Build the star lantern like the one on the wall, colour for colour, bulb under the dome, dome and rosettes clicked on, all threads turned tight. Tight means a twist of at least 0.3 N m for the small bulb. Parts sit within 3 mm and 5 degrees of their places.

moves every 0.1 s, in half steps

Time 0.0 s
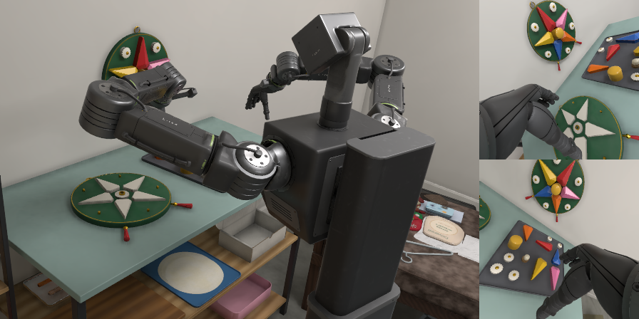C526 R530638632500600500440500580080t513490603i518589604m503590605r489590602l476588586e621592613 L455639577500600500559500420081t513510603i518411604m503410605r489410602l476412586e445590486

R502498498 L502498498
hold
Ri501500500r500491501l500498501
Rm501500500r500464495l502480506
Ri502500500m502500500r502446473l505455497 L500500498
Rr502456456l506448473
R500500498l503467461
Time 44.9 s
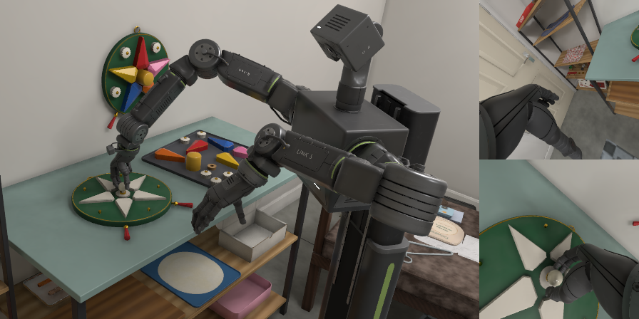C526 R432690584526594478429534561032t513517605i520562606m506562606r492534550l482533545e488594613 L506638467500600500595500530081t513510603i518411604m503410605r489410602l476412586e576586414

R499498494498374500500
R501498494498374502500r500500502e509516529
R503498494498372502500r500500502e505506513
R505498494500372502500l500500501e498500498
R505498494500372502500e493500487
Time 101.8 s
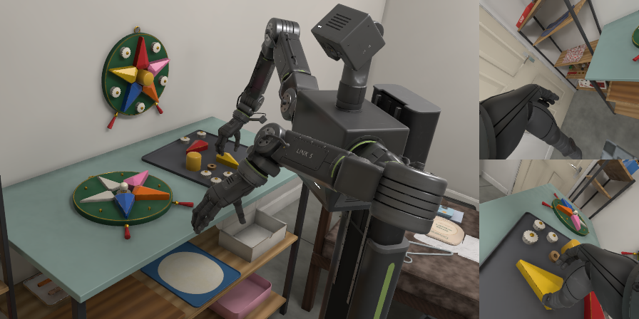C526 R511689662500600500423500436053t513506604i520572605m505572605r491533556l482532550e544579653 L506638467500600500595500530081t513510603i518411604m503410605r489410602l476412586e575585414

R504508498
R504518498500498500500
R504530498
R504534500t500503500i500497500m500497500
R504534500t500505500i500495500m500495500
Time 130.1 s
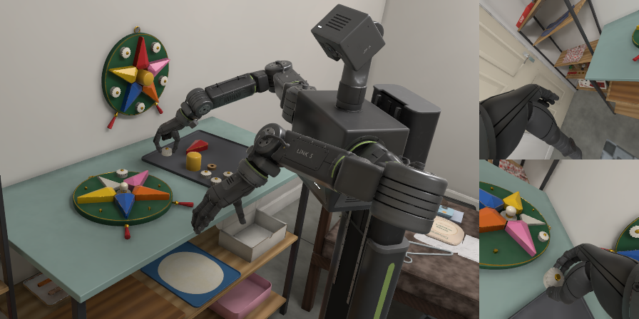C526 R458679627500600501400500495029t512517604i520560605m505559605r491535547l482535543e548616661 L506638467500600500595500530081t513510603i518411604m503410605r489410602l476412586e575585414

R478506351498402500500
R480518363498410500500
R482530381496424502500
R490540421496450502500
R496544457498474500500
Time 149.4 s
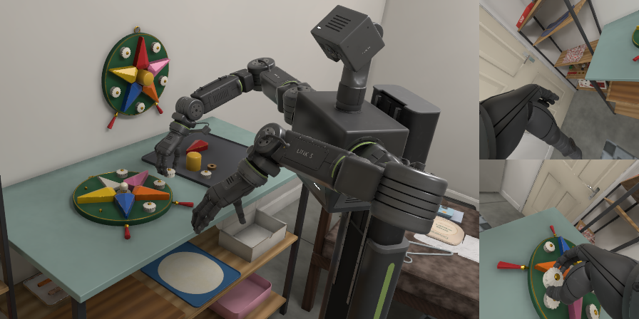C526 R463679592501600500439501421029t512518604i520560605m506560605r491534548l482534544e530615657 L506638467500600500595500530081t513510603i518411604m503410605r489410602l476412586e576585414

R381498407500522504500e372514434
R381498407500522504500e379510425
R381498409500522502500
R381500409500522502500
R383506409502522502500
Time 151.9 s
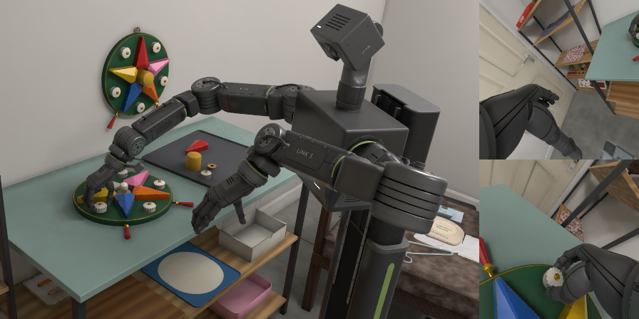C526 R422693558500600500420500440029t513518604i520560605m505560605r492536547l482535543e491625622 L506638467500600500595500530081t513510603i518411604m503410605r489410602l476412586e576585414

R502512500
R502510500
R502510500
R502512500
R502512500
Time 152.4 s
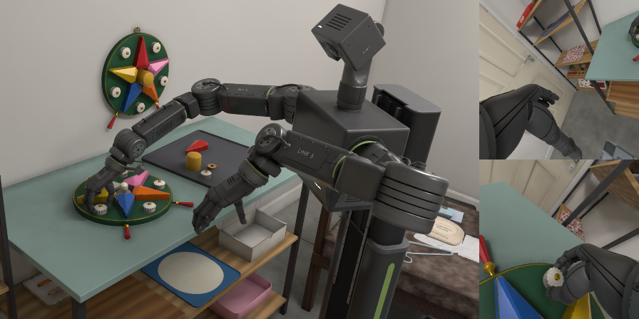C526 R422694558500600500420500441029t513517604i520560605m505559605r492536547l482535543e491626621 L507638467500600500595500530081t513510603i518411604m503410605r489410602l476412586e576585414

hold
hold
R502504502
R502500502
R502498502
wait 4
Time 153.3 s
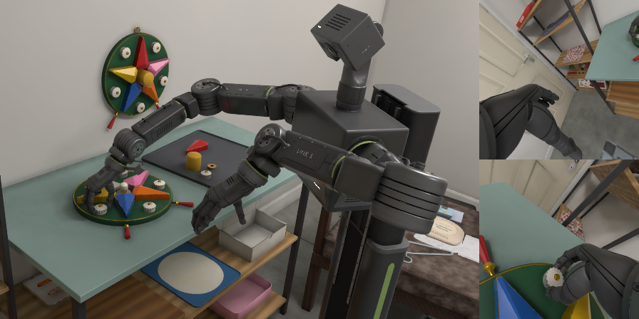C526 R422694558500600500420500440030t513517604i520560605m505560605r492536547l482535543e491626622 L506638467500600500595500530081t513510603i518411604m503410605r489410602l476412586e576585414

Rt501518496i499491498m499492498
Rt500499500i500499500m500499500
Ri500501500m500501500
Rt500499500i500501500m500501500
R502500500t500499500i500502500m500502500
R502496500500498502500t500498500i500502500m500502500
R502480500t500492500i499508500m500508500r500499503l500500502
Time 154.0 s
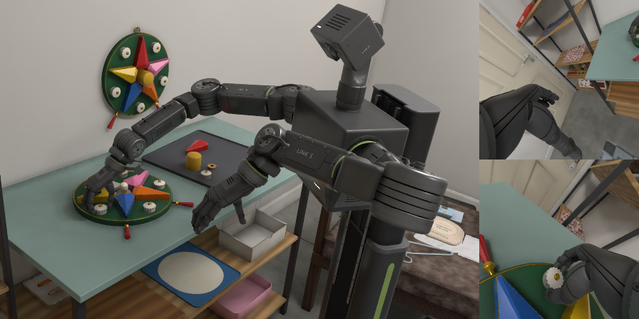C526 R422694558500600500420500440037t513514604i521563606m505563605r492536547l482535543e491626622 L506638467500600500595500530081t513510603i518411604m503410605r489410602l476412586e576585414

R506460503t500494500i499507500m500507500l500499503
R522440520500496500500t500497500i499504500m500504500r500498506l500498505
R544430541500492500500r500500503
R571440572500486500500t500501500r500500503l500500503
R595462594500480498500r500500502l501500501
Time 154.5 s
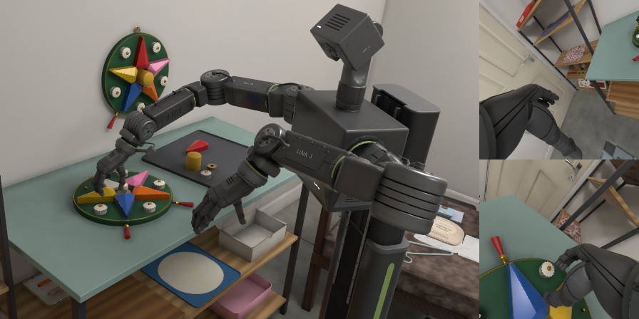C526 R430682567499600500424499436046t513509604i520569606m505568605r492535553l481533548e497621632 L506638467500600500595500530081t513510603i518411604m503410605r489410602l476412586e576585414

R607482608500478498500l501500501
R613492610500476498500r500500502l501500501
R615496611500476498500r500500501l500500501
R615500613500476498500l500500501
R615500613500476498500r500499501
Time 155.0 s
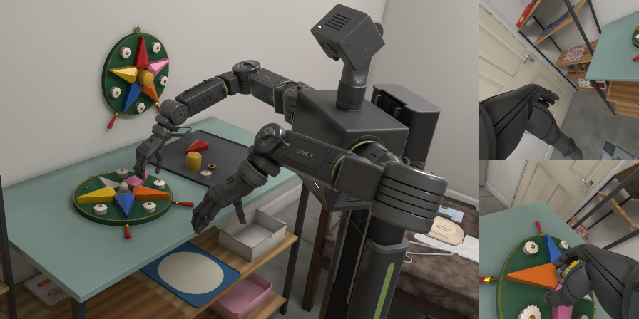C526 R454681592499600500436500423046t513510604i520569606m505568605r492534555l482533550e521617653 L506638467500600500595500530081t513510603i518411604m503410605r489410602l476412586e576585414

R615500613500476498500e627476552
R613500612500476498500e631480540 Le498504502
R613500612500476498500e632486530
R613502612498478498500
R613506610498478498500
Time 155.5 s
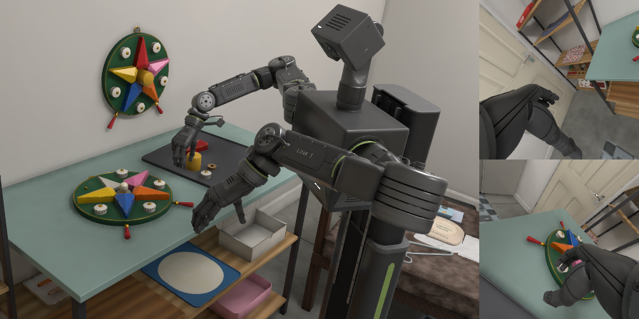C526 R479681617499600500451500413046t513510604i520569606m505568605r492534556l482533550e551612662 L506638467500600500595500530081t513510603i518411604m503410605r489410602l476412586e576585414

R604518601500478498500
R589530586500482500500
R558542558500488500500
R531546531500494498500
R513534511
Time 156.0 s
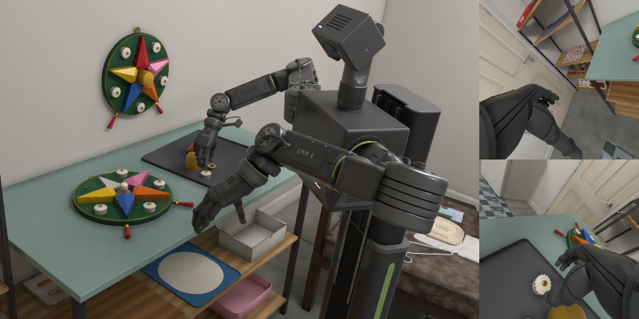C526 R493689632499600500460499408046t513510604i520569606m505568605r492534556l482533550e566612662 L506638467500600500595500530081t513510603i518411604m503410605r489410602l476412586e575585414

hold
hold
R502498498
hold
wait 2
R500514498
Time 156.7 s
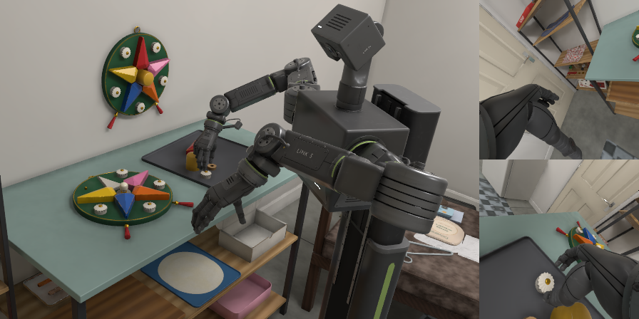C526 R493690632500600500460500408046t513510604i520569606m505568605r492534556l482533550e565612662 L506638467500600500595500530081t513510603i518411604m503410605r489410602l476412586e575585414

R500530498t500503500i500497500m500497500
R500540498t500505500i500495500m500495500
R500538500t500505500m500495500
R502526500500498502500t500505500i500495500m500495500
Rt500504500i500495500m500495500
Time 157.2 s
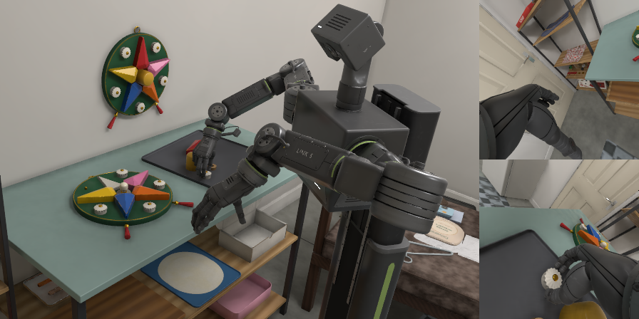C526 R493697632500600500460500408036t513515604i520564606m505563605r492534556l482533550e561614662 L506638467500600500595500530081t513510603i518411604m503410605r489410602l476412586e575585414

Rt500504500i500494500m500495500
Rt500499500i500499500m500499500
Rt501513498i499494499m500495498r500500499l500500499
Rt502526493i499488497m500489496r500500497l500500498
R500498498500498500500t503535487i498483495m499485494l501500498
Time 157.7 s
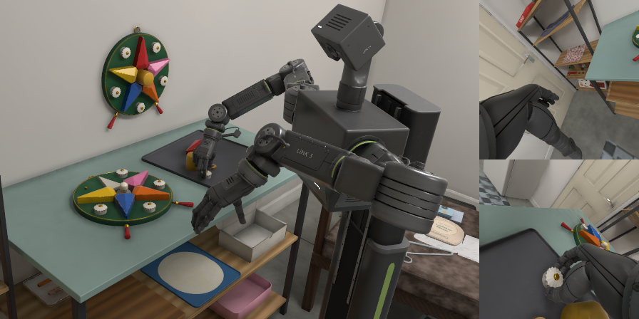C526 R493698632499600500461500408030t513517604i520561606m505560605r492534554l482533549e561614662 L506638467500600500595500530081t513510603i518411604m503410605r489410602l476412586e575585414

R502496498t503533488l501500498
R502480498500500500500t504533487i498480494m499483493r500500498l501501498e512502499
R500458498500504500500r500500498
R487428493500508500500r500500498l500500498
R466412482500512500500
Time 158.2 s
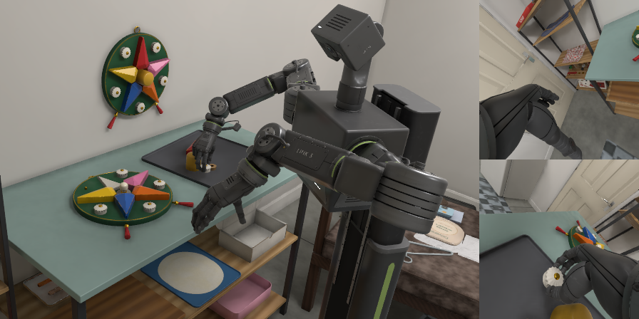C526 R491689631499600500459500409029t512518604i521561606m504559605r492533551l482533546e564614662 L506638467500600500595500530081t513510603i518411604m503410605r489410602l476412586e576585414

R427418466500524500500r500500498l500500498
R393438450500536500500
R368466438500544500500
R356484433500546500500m501483494r500501498l500501499
R355494430500548502500
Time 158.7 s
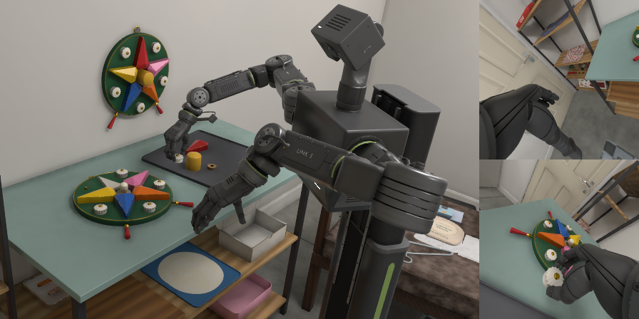C526 R465679619501600501435501424029t512518604i521561606m505559605r492534549l482534544e548612661 L506638467500600500595500530081t513510603i518411604m503410605r489410602l476412586e575585414

R355496430500548502500
R355498430500548504500
R355498430500548504500
R355498430500548504500r500501499l500501499e372522436
R355498430500548502500e374520420
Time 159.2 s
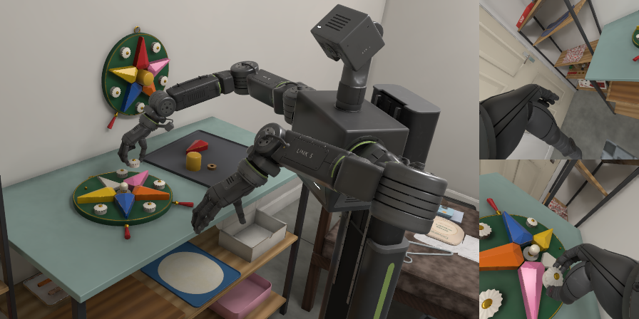C526 R433679604501600499412501453029t512518604i521561606m506560605r492535547l482535543e519617652 L506638467500600500595500530081t513510603i518411604m503410605r489410602l476412586e576585414

R354498432502548504500e371514404
R356504433502548502500
R368514438502546504500
R387528446502540504500
R423540464502526504500
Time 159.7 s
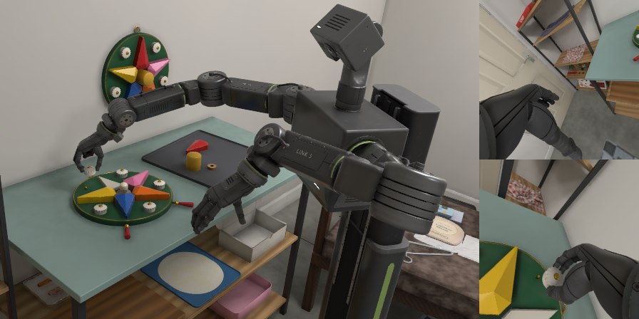C526 R404682590501600499401501485029t512518604i521561606m506560605r492535547l482535543e494621628 L506638467500600500595500530081t513510603i518411604m503410605r489410602l476412586e576585414

R460544482502514502500t505533487r499501500
R486532495
R500518500502502502500
R502504502
R502500500
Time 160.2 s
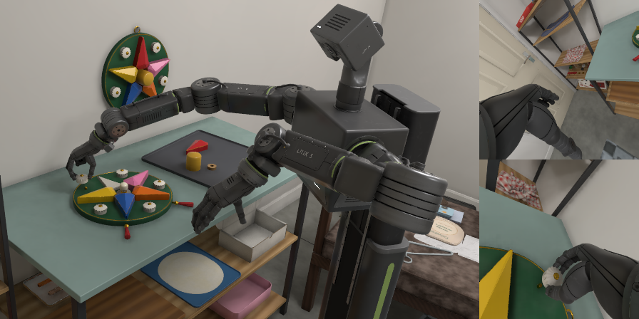C526 R400688589500600500401500488029t514518604i521561606m506559605r491536547l482535543e490625621 L506638467500600500595500530081t513510603i518411604m503410605r489410602l476412586e576585414

hold
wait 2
R506502499t504533487i496479493
R510504497
R515508496
R517510496
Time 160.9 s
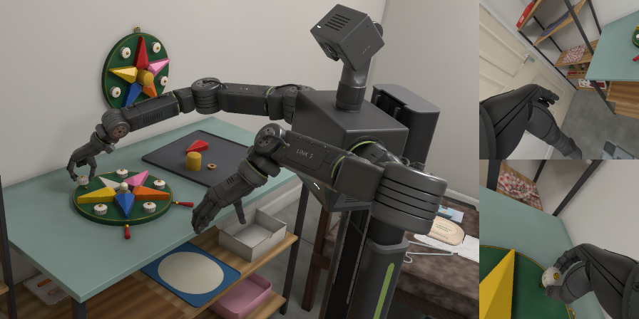C526 R401689588500600500401500488029t514518604i520561606m506559605r491536547l482535543e491625622 L506638467500600500595500530081t513510603i518411604m503410605r489410602l476412586e576585414

R515512496
R512514497
R508516497
R506516499
R502514498
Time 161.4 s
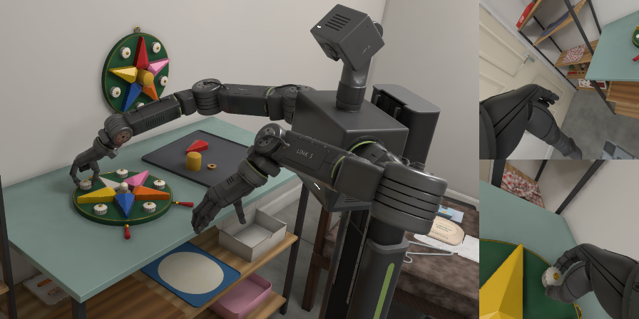C526 R403692588500600500401500488029t514518604i520561606m506559605r491536547l482535543e491626622 L506638467500600500595500530081t513510603i518411604m503410605r489410602l476412586e576585414

R502512500
R502512498
R502508498
R502508498
R502512500
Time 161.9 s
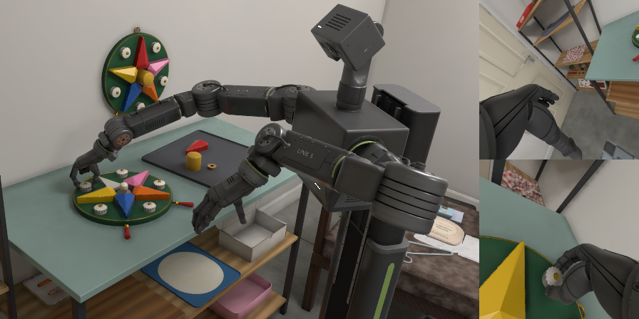C526 R403694588499600500401499489029t514518604i520561605m505559605r491536547l482535543e491628622 L506638467500600500595500530081t513510603i518411604m503410605r489410602l476412586e576585414

hold
R504508498t502534487i498481494m499485494
R504502498e496494498
R502498498
R502496500
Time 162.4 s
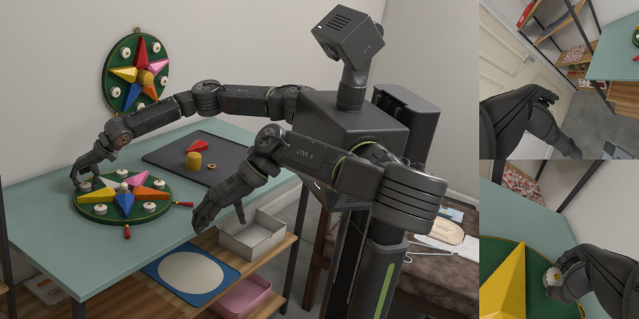C526 R403694588500600500401500489029t513518604i520560605m504559605r491536547l482535543e491627622 L506639467500600500595500530081t513510603i518411604m503410605r489410602l476412586e576585414

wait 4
Rt501518496i498490498m501492498
Rt500501500i500499500m500499500
Rt500499500i500501500m500501500
R504498498500498500500t500499500i500502500m499501500
Rt500499500i500502500m500502500
R502496500t500498500i500502500m500502500
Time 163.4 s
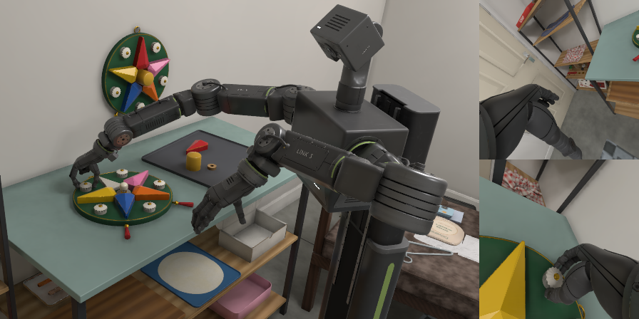C526 R403694587500600500401500488035t513515605i520563606m504561606r491536547l482535543e491626622 L506638467500600500595500530081t513510603i518411604m503410605r489410602l476412586e576585414

R502482500t500493499i500507499m501509499r500498502l500499503
R504464500t500494500i500507500r501497503l500499502
R512438499t500496500i500504500m501505500r500499505l501498504
R524420499t500499500r500500503l500499502
R559414498t500501500i500499500r500500502l501498503
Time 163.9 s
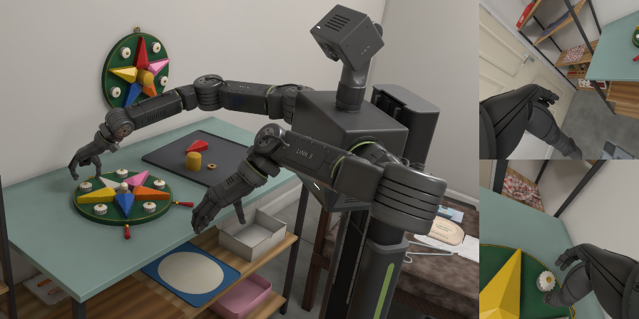C526 R405685587499600500401499488048t513509604i520570605m505569605r492534552l482534546e493623626 L506638467500600500595500530081t513510603i518411604m503410605r489410602l476412586e576585414

R595424498r500500502l501499502
R625446499l501499502
R639466499r500500502e568478576
R645480497r500500502l500500501
R645486495l500500501
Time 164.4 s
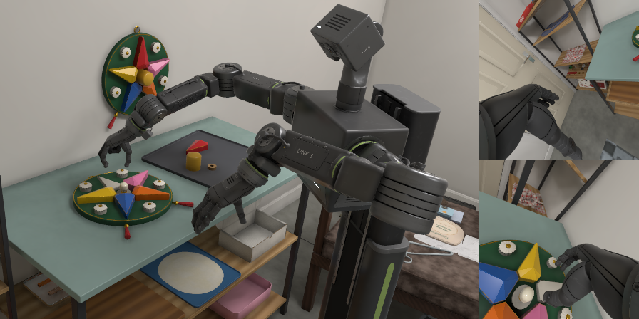C526 R430673587498600500401498488046t513510604i520569605m505569605r492534554l482532549e507617643 L506638467500600500595500530081t513510603i518411604m503410605r489410602l476412586e576585414

R635490496
R619492496
R593492498
R567494497
R538498498
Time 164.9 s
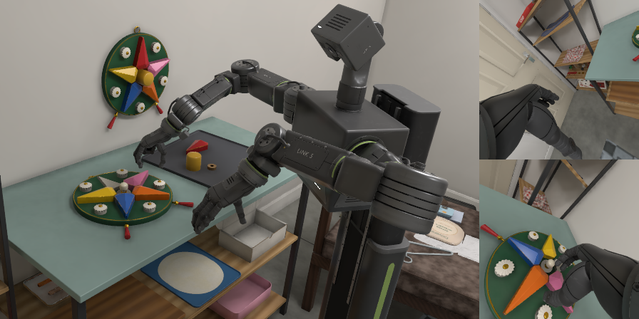C526 R454671587499600500401499488046t513510604i520569605m505569605r492534555l482532550e520616652 L506638467500600500595500530081t513510603i518411604m503410605r489410602l476412586e576585414

R518500498
hold
hold
hold
B503501504
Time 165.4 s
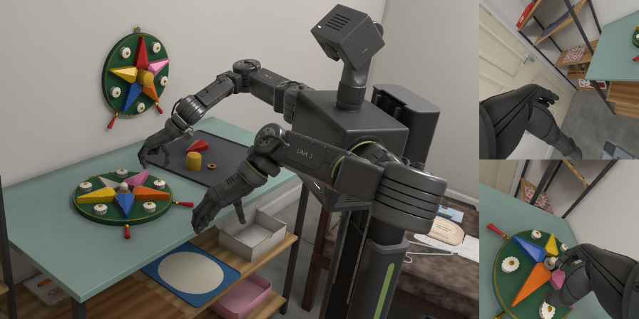C526 R456671587500600500401500488046t513510604i520569605m505569605r492534555l482532550e520616653 L506638467500600500595500530081t513510603i518411604m503410605r489410602l476412586e576585414

B513505515
B527511530
B539516544
B545519551
B545520552
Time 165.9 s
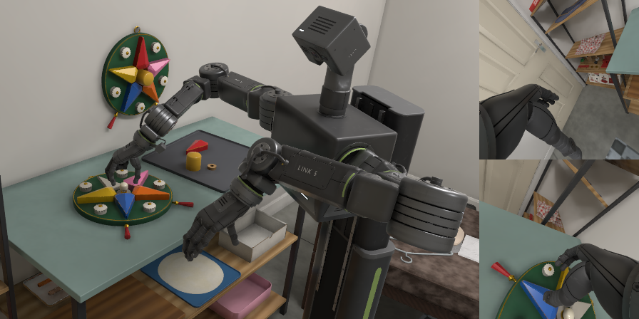C526 R436672554500600500404500474046t513510604i520569605m505569605r492534555l482532550e495616632 L502639443501600500590499543081t513510603i518411604m503410605r489410602l476412586e579585403

B540518547
B531513536
B518507521
hold
hold
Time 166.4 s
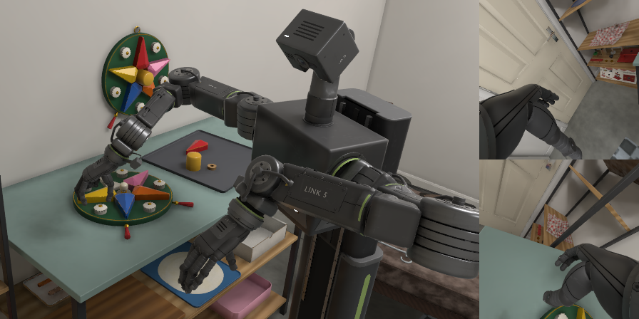C526 R427671532500600500406500465046t513510604i520569605m505569605r492534555l482532550e474615611 L503639427500600500586500551081t513510603i518411604m503410605r489410602l476412586e583585392

hold
hold
hold
hold
hold
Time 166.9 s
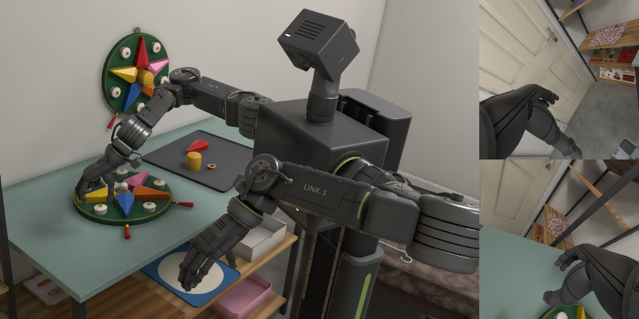C526 R426672532500600500406500465046t513510604i520569605m505569605r492534555l482532550e474616611 L503639427500600500586500551081t513510603i518411604m503410605r489410602l476412586e583585392

hold
hold
hold
hold
R502500518
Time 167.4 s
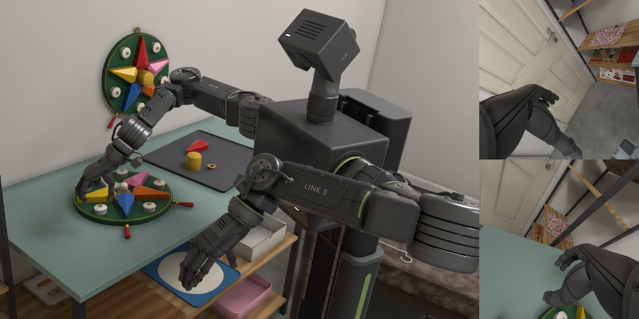C526 R426671532500600500406500465046t513510604i520569605m505569605r492534555l482532550e474616612 L503638428500600500586500551081t513510603i518411604m503410605r489410602l476412586e583585392

R504500541
R502502573500498500500
R497502600500494500500
R491504626500490500500
R487504643500486500500m500501500
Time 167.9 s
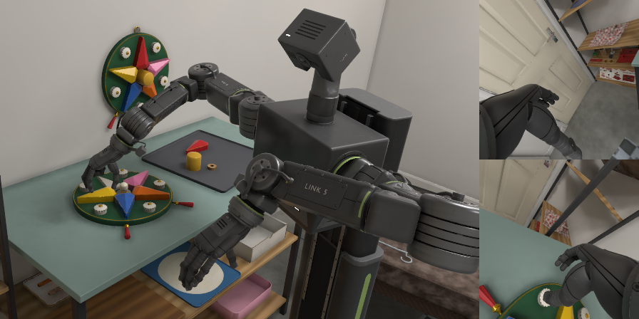C526 R425672552500600500408500461046t513510604i520569605m505569605r492534555l482532550e487614621 L503638428500600500586500551081t513510603i518411604m503410605r489410602l476412586e583585392

R484506651500484500500
R482504655500484500500t500499500e581488533
R482504655500484502500
R482504655500484502500i500501500
R486504655502486502500
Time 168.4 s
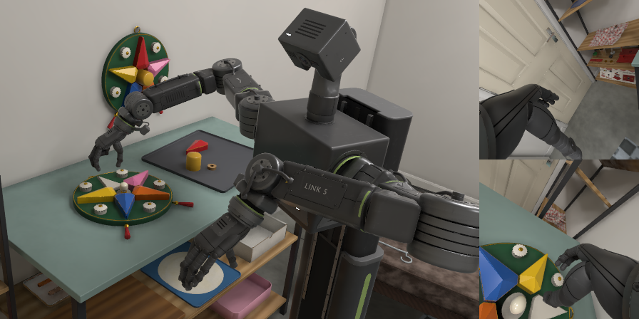C526 R421674587500600499413500450048t513509604i520569605m505570605r492534555l482532550e505610628 L503638428500600500586500551081t513510603i518411604m503410605r489410602l476412586e583585392

R490504654502488500500e531516509
R498504655502492500500
R506506653m500501500
R518506653502502500500
R530506650502508500500t500499500i500501500
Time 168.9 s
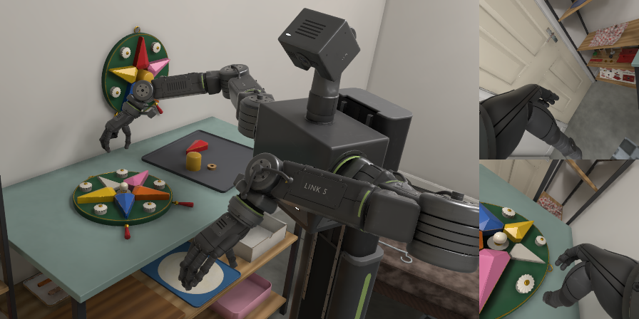C526 R421675622500600499415500448048t513509604i520570605m505570605r492534555l482532550e511614630 L503638428500600500586500551081t513510603i518411604m503410605r489410602l476412586e583585392

R547506646502518500500
R562506641502526500500
R581508631502538500500
R596508623502546500500t500499500m500501500
R609506610502556500500
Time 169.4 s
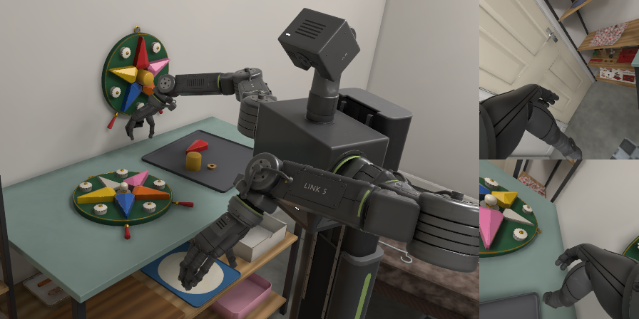C526 R437678652500600499404500471050t513508604i520571605m505571605r492534555l482532550e521616631 L503638428500600500586500551081t513510603i518411604m503410605r489410602l476412586e583585392

R618506601502560500500i500501500
R627506590500566500500
R632506584500568500500t500499500m500501500
R634508581500570500500
R631512578500568500500
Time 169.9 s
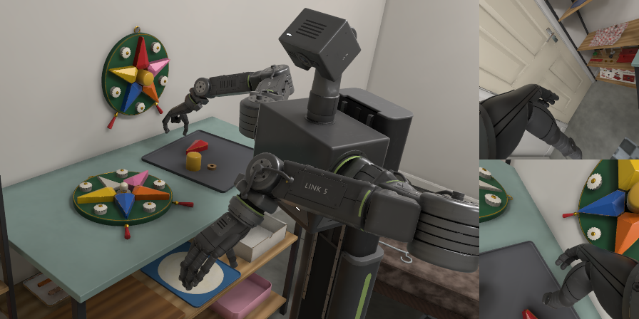C526 R465680673500600500403500523052t513507604i520571605m505572605r492534555l482532550e543611629 L503638428500600500586500551081t513510603i518411604m503410605r489410602l476412586e583585392

R617524575500562498500
R598534567500552498500
R563544547502534498500e506504499
R532544525e498518502
R509532509e492514503
